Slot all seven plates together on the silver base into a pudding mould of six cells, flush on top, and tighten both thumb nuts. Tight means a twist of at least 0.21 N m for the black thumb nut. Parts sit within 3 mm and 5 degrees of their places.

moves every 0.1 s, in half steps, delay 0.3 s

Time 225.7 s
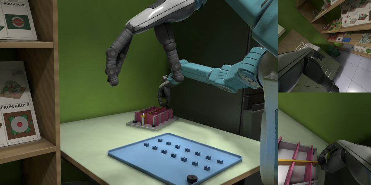C511 R535587615500600500457500590005t505533624i525563626m506545570e591543536 L503521371501600500595499530096t515512623i521394624m504394625e554512324

Rt507509497
Rt503498500i498502500
Rt502495500i499504500
Rt500496500i501504500
Rt493498499i506502499
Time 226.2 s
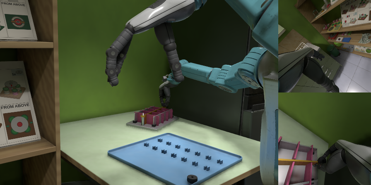C511 R535587615500600500457500590010t515530624i515567626m506545570e591543536 L503521371501600500595499530096t515512623i521394624m504394625e554512324

Rt486502499i513498499
Rt483507500i515494500
Rt489508500i511492500
Rt497509500i503492500
Rt505510499i497490498
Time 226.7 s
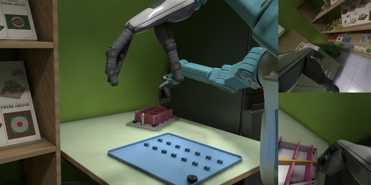C511 R535587615500600500457500590016t513526624i519570626m506545570e591543536 L503521371501600500595499530096t515512623i521394624m504394625e554512324

Rt507510499i494490498
Rt508506500i495493498
Ri495494498
Rt509505499i495494498
Rt510505498i494495497
